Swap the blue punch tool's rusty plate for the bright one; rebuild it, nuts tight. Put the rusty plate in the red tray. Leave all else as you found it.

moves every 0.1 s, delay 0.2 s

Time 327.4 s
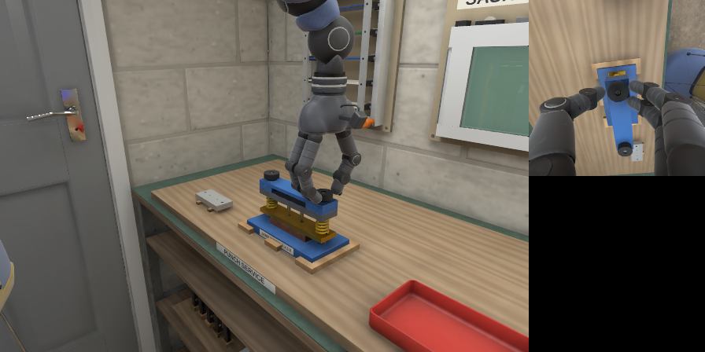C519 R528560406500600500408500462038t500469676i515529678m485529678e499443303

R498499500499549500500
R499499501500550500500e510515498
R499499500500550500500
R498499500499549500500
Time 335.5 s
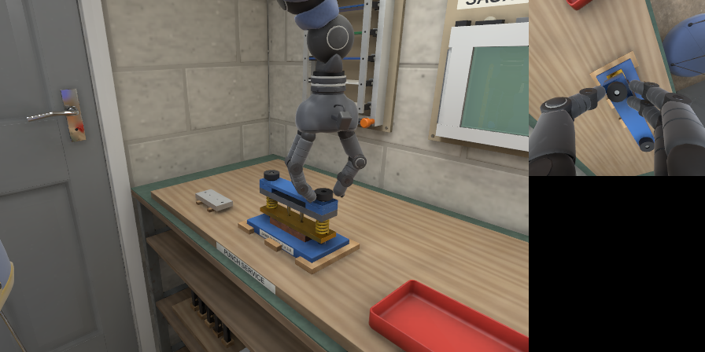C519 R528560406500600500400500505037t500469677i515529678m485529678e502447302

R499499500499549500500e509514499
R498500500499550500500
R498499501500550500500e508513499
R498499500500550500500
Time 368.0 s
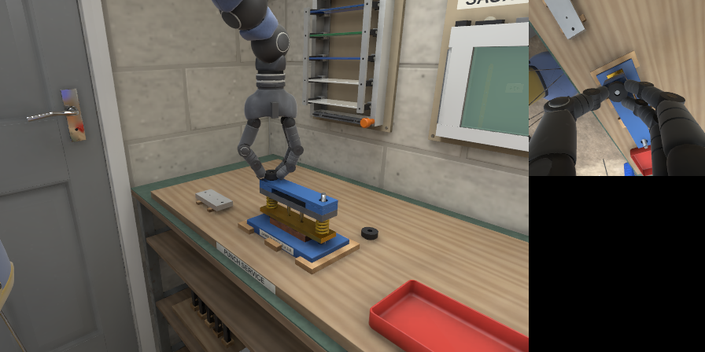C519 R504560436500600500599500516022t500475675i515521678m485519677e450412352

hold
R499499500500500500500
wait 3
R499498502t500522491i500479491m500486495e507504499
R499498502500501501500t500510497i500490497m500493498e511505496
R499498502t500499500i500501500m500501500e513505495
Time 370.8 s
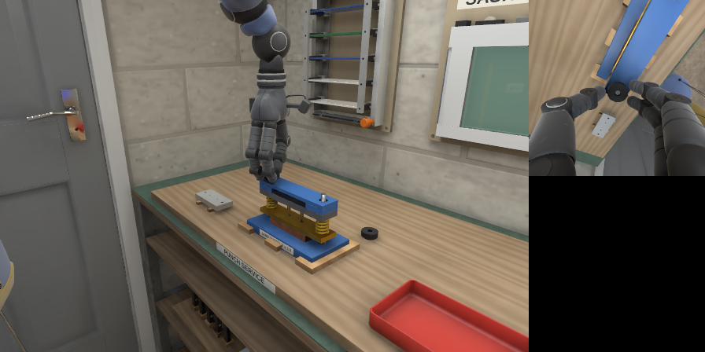C519 R504560437500600500446500416037t500469677i515529678m485529678e491439331

R498499501500544499500
R498499500499545500500
R499499500499547500500e511517500
R499500500499549500500
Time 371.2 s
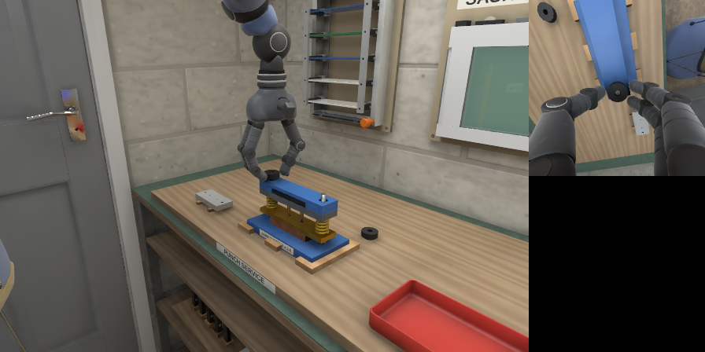C519 R504560437500600501404500471037t500469677i515529678m485529678e495443330

R498499501500550500500e511516500
R498499501500551500500
R499499500499551500500
R498500500499551500500e509517501
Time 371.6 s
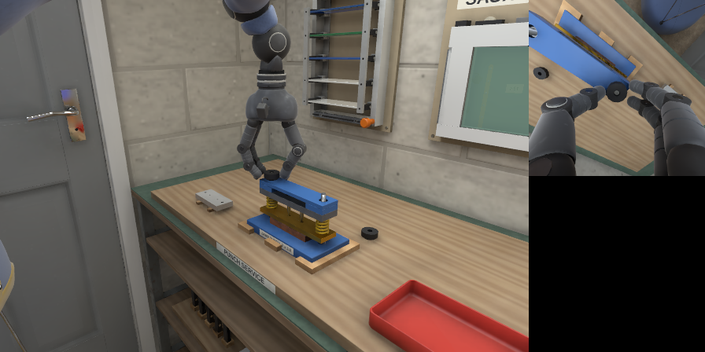C519 R504560437500600500409500541037t500469677i515529678m485529678e499450329

R499499501499551499500
R498499501499551499500
R498499501500550500500e508514500
R498500500500550500500
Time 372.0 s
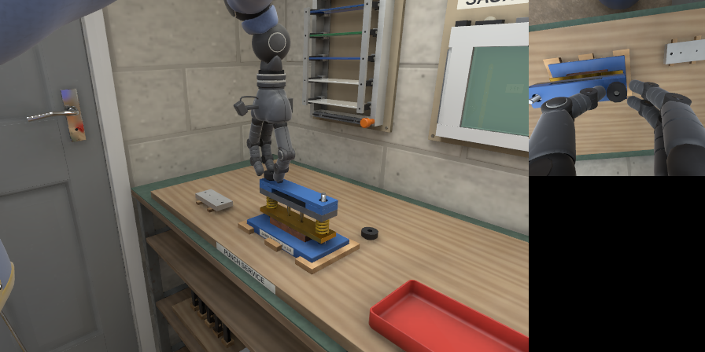C519 R504560436500600500471500596037t500469677i515529678m485529678e504458329

R498498500500548500500e499498501
R498499501499546500500e497496502
R498498501500535500500
R499500501500517500500
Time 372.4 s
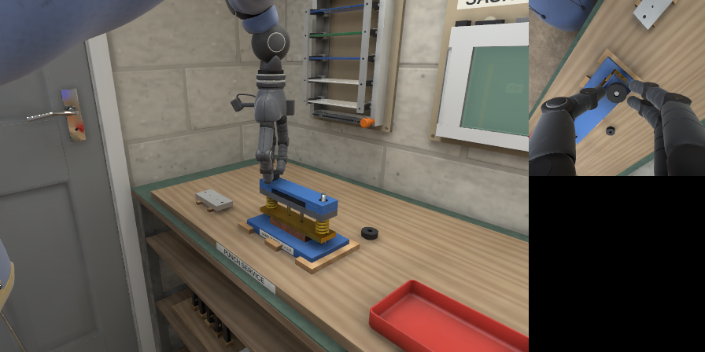C519 R504560436500600500541500591037t500469677i515529678m485529678e505458329

hold
hold
hold
Rt500506500i500495500m500495500e498496501
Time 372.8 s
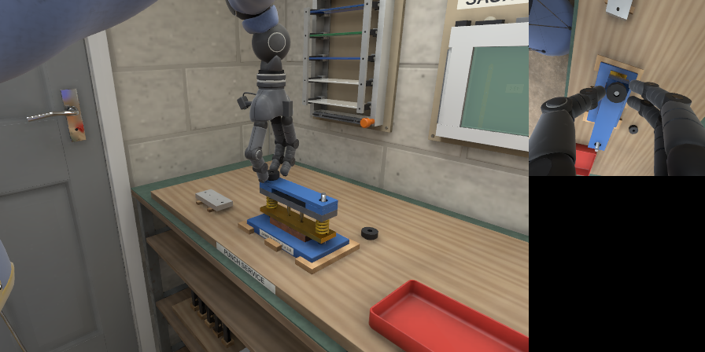C519 R504560436500600500561500579037t500469677i515529678m485529678e505460329

R498499500e495491501
R498498500500499500500t500506500i500495500m500495500e494489501
R498498500500497500500t500500499i500495500m500494500e495492501
R499498501500493500500i500495500m500494500e501502501
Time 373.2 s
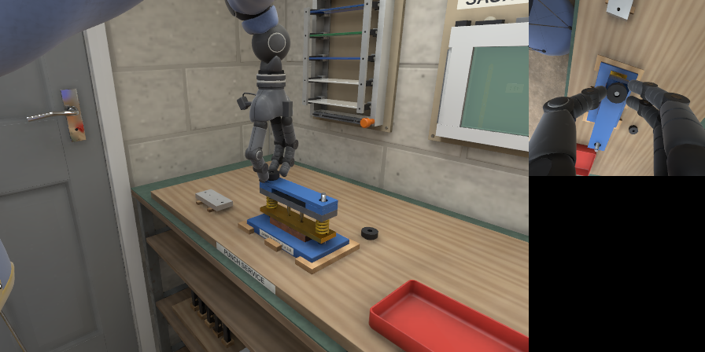C519 R503560436500600500561500579031t500473677i515526678m485526678e504458329

R499499501500487500500i500495500m500499500
R499499500500476500500i500495500
R498499500500466500500t500501500i500499500m500498499
R498499500500457500500t500505499i500496499m500494499e493489501
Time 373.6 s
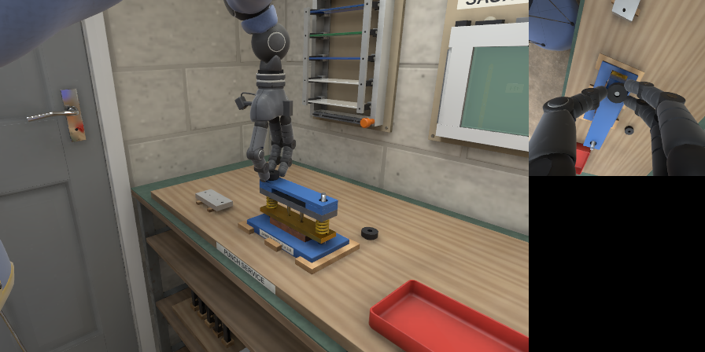C519 R504560436499600500552500585027t500472677i515521678m485522679e503456329

R499499500501452500500t500509497i500493497m500491497
R499498500501450500500t500511497i500492497m500490497e491486501
R499498500500450500500
R499498500500449500500m500490497
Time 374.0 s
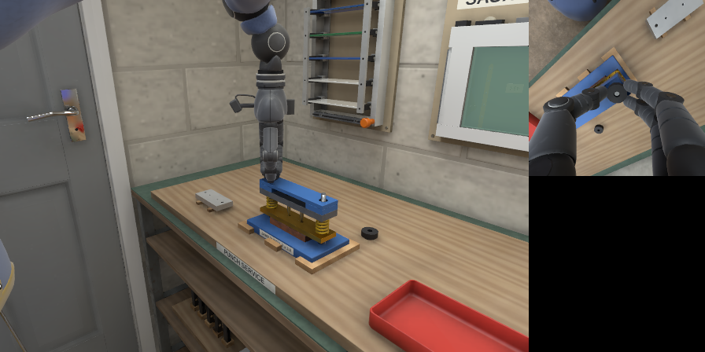C519 R503560436500600500495500600025t500473676i515520678m485522678e501452329

R499498501500450500500t500510497e489485503
R500499501500450500500
R499498501501450500500e487484504
R499498501501449500500
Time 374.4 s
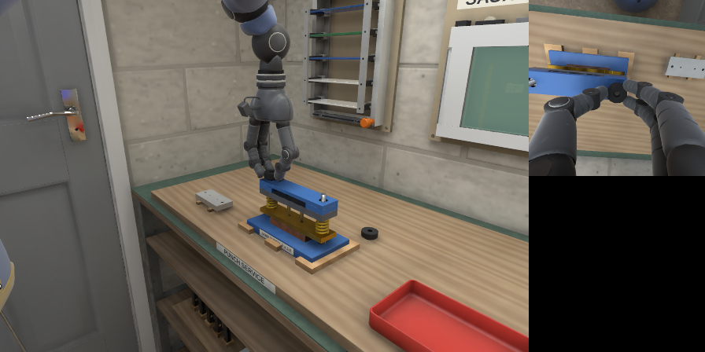C519 R504560436500600500429500571024t500474676i515519678m485521678e496445330

R500498501501448500500
R500499502500447500500e486485506
R499498502500447500500
R499498502500447500500e483483508
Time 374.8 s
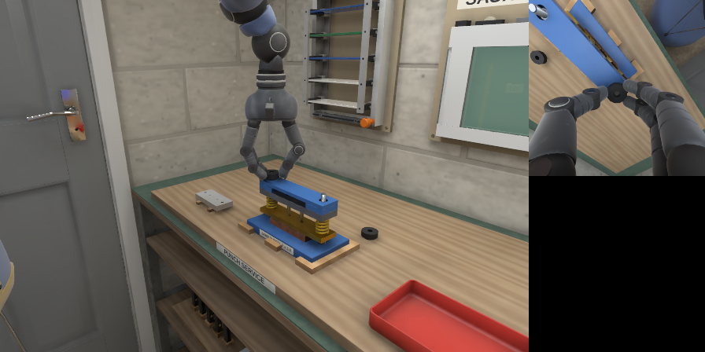C519 R504560436500600500400500493024t500474676i515519678m485521678e488436332

R499499502501448500500
R499498502501448500500e483485507
R498499502501447500500
R498498502500446500500
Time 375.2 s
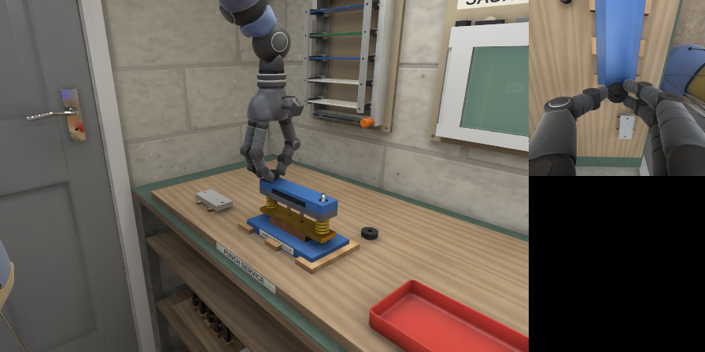C519 R504560436500600500426500432023t500475676i515520678m485521678e483430334

R498498502500447500500e480486511
R498499502501447500500
R498498501501447500500e480487511
R498499501501447500500
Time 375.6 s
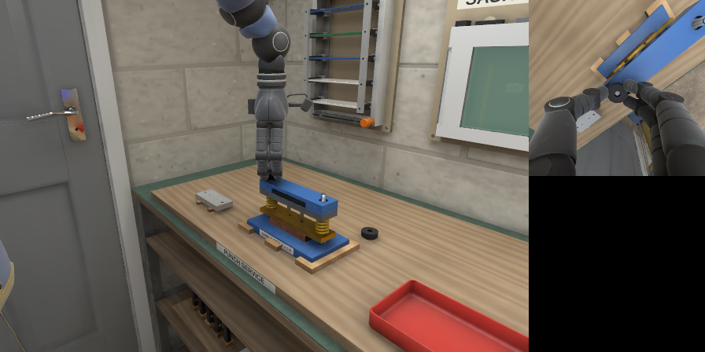C519 R504560437500600500496500400023t500475676i515520678m485522679e474424338

R497499501500448500500
R498499501500447500500e478490514
R498499501500447501500
R497498500501447501500
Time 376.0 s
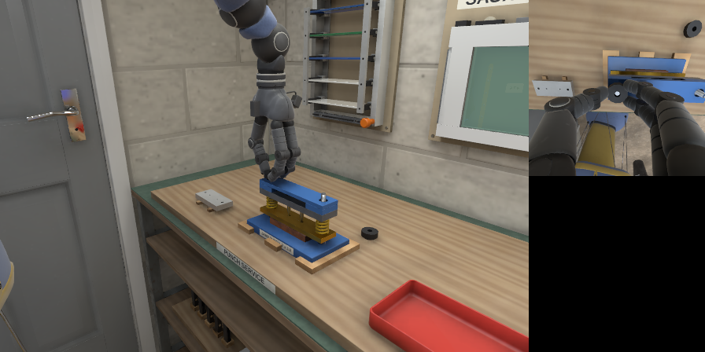C519 R504560437500600500567500426023t500475676i515520678m485522679e465418343

R498499500501448501500e478492515
R498499500500461500500
R498498500500481500500
hold
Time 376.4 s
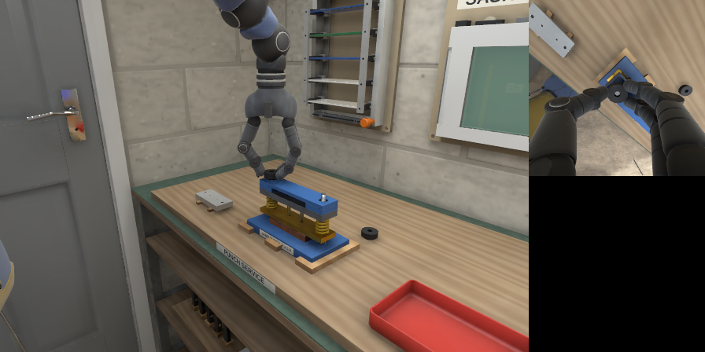C519 R503560437500600500600500494023t500475676i515520678m485522678e455413349

hold
hold
R498499501500501500500t500504499i500496499m500495499e508504498
R498499501500502500500t500499500i500501500m500501500e511505496
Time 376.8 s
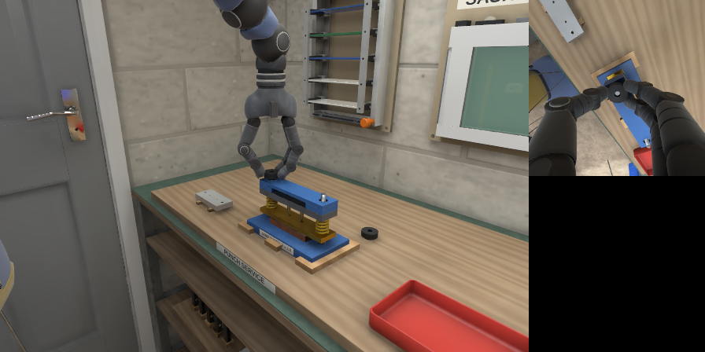C519 R503560437500600500599500511023t500475676i515520678m485522679e452412351

R498499501500504500500t500498500i500502500m500502500e511505496
R498499500500509500500t500497500i500503500m500503500
R499499501500521500500t500496500i500504500m500503500
R499499500500533500500t500496500i500508500m500506500
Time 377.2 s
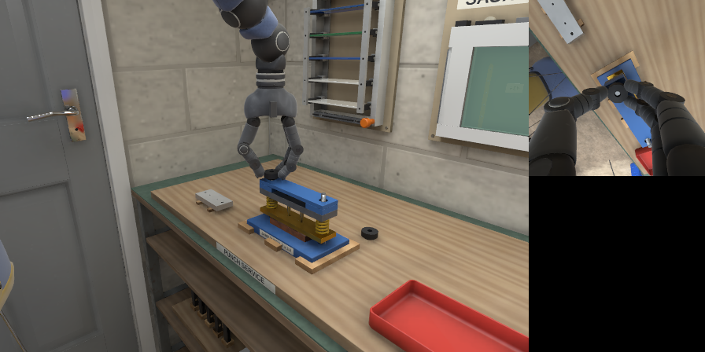C519 R503560437500600500600500507027t500473676i515522678m485524679e455413348

R500499500499543500500t500498500i500508500m500504499
R499499500499550500500t500499500
R499500501500553499500i500502500e524513490
R499499501500554499500i500499500
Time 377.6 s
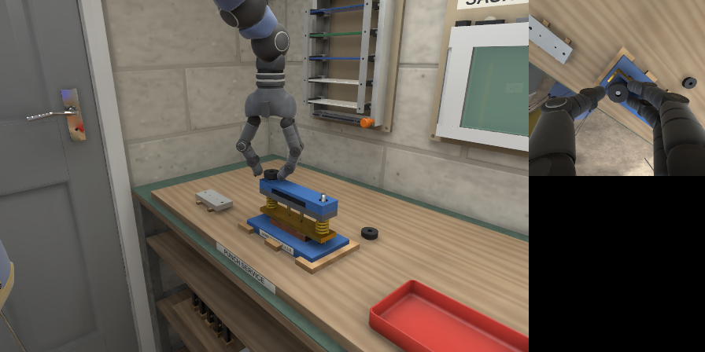C519 R503560437500600500594500465037t500470676i515528678m485529679e461415345

R499499501499554500500
R499499501499553500500e522517493
R500499501499554500500
R499499500499554500500
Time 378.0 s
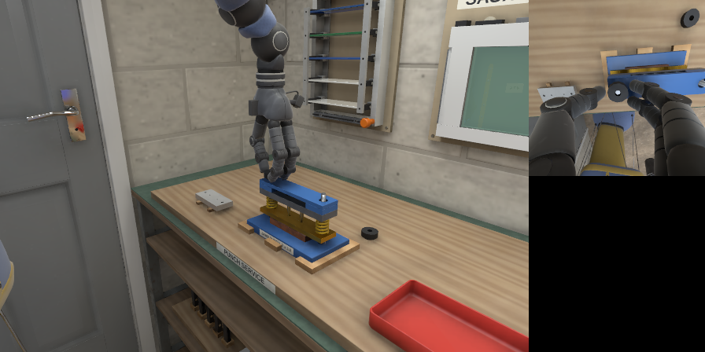C519 R504560437500600500532500405038t500469677i515530678m485530678e473422338

R499499500500554499500e521517493
R499499501499553499500
R498499501499553500500
R499500501500553500500e519519495
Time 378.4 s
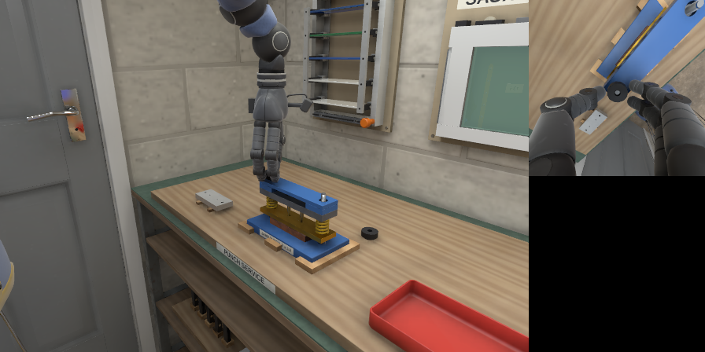C519 R504560437500600500464500407038t500469677i515529678m485530678e480428335

R499500500500553500500
R499498500499552500500
R499499500499551500500e515518499
R498499501499551500500
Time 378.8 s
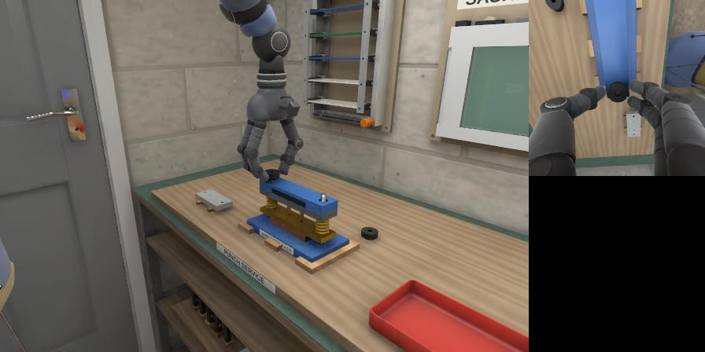C519 R504560437500600501405500469038t500469677i515529678m485530678e490437331

R498499501499551500500
R499499500499551500500e514518499
R499500500499551499500
R498499500499551499500
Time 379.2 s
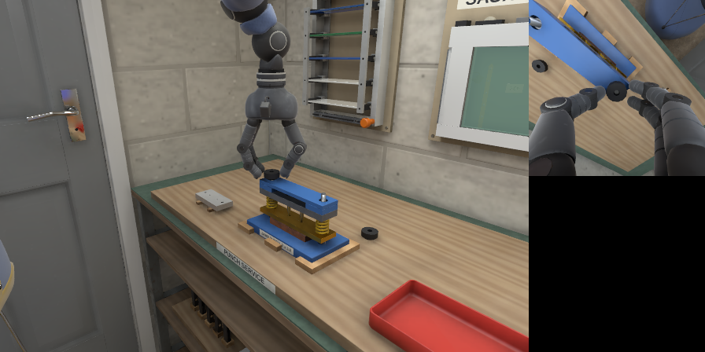C519 R504560437500600500406500533038t500469677i515529678m485530678e494442330

R497499501500550500500e512517499
R498499501500551500500
R499499500499551500500e510516500
R498500500499551500500
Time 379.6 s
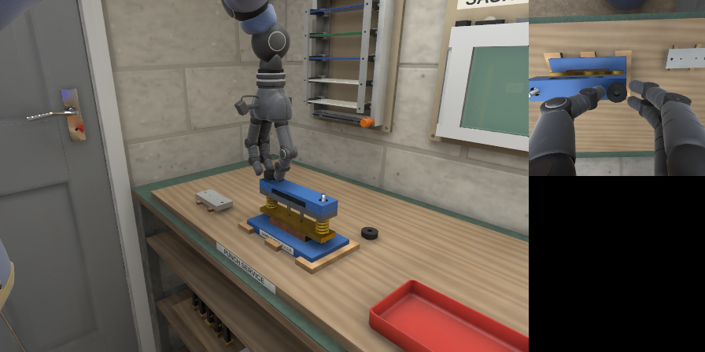C519 R504560436500600500454500589038t500469677i515529678m485530678e499449329

R498499501500551500500e509516500
R498499501500550500500
R499499501500543500500
R499499501499524500500
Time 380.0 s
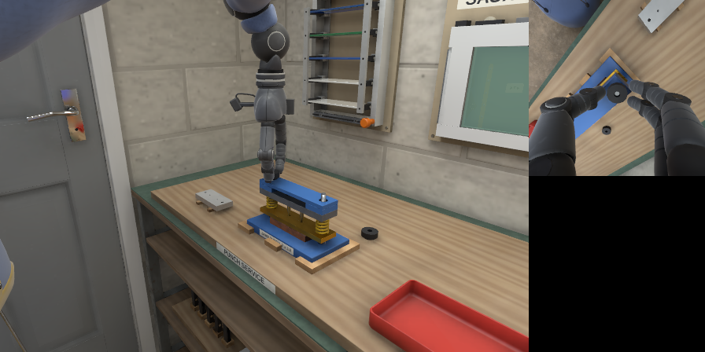C519 R503560436500600500527500596038t500469677i515529678m485530678e503456329

R499499501499508499500
hold
hold
R498499500t500505500i500494500m500495500e497495500
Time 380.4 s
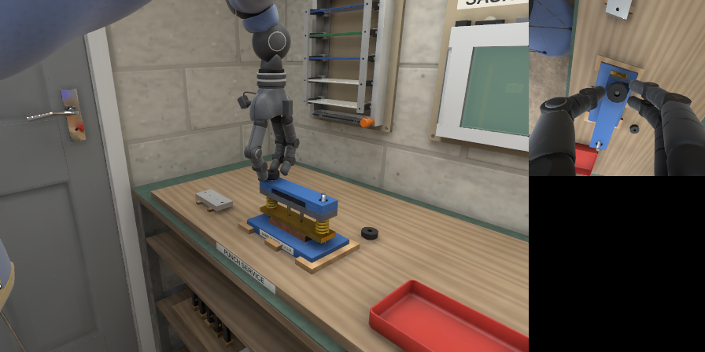C519 R504560436500600500563500578038t500469677i515529678m485530678e505459329

R498499501500499500500e495491500
R498498501500498500500t500505500m500495500e494490501
R498499501500497500500t500505500i500494500m500495500e496493501
R499499501500493500500t500499500i500494500m500499500e501501500
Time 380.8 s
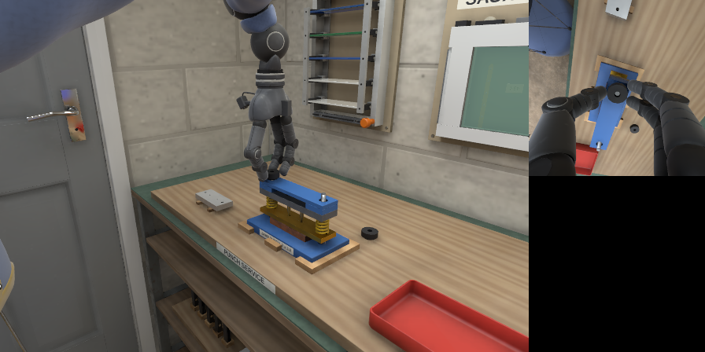C519 R503560436500600500562500578030t500473677i515525678m485526678e503455329

R499499500500487500500t500499500i500494500
R499500500500476500500i500494500
R499499500500466500500t500504499i500498499m500498499
R499499500500457500500t500508498i500495498m500494499e493490501
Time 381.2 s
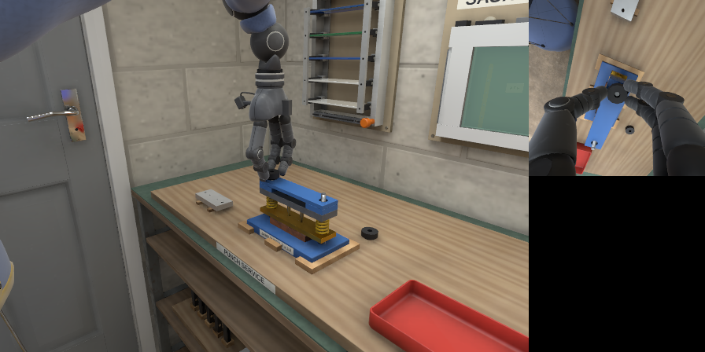C519 R503560436500600500550500587027t500473677i515520679m485525678e502454329

R499499500500452500500t500512496i500492496m500492497
R499498500500450500500t500512496m500492498e490485501
R499498501500450501500t500512496i500492497
R500498501500450500500e490485502
